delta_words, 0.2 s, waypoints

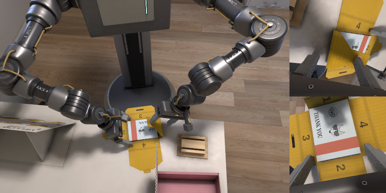R -114 888 372, 51 86 6, 11 0 -99, 106. L 20 847 388, -48 88 -6, -87 -48 -11, 70. Base. Camera 905, -5 86 51, 100 5 0

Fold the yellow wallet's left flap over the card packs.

R down 5 tipaway 0 L left 17 down 16 near 3 tipright 1 B500500500
